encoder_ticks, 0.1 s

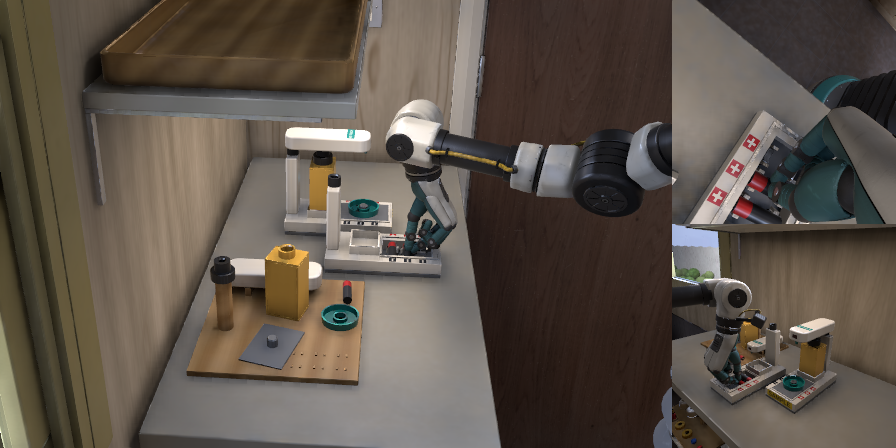R joints 30 36 59 29 -105 163, 431 -545 36, 45 3 -89, -89 3 -45, 0, tips 14 42 124, 16 52 125, 7 44 68, -10 41 61, -21 40 55. Torso joints 437. Base. Camera 490 676 715, 5 -88 -47, -100 -7 2
2393,2452,2720,2383,857,3905,0,14,42,124,16,52,125,7,44,68,-10,41,61,-21,40,55,437,0,0,2048

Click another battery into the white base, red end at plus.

2391,2454,2734,2387,841,3912,0,15,38,124,16,57,125,7,44,72,-10,40,63,-21,40,58,436,0,0,2048
